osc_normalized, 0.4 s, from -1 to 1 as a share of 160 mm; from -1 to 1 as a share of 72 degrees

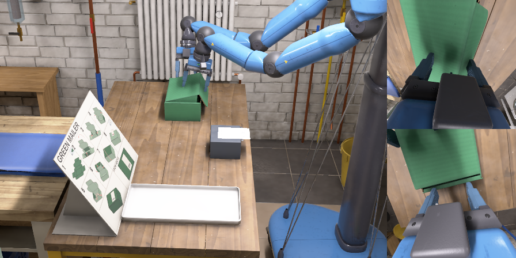R 634 -301 90, 6 44 -90, 99 -14 0, 70. L 599 -163 107, 19 -3 -98, -97 13 -19, 83. Base. Camera 644 1732 1008, -2 -86 -51, -100 2 0

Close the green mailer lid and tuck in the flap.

[0.000, 0.000, 0.000, 0.000, 0.000, 0.000, -0.48, -0.009, 0.004, -0.098, 0.000, 0.000, 0.000, -0.73, 0.000, 0.000, 0.000]
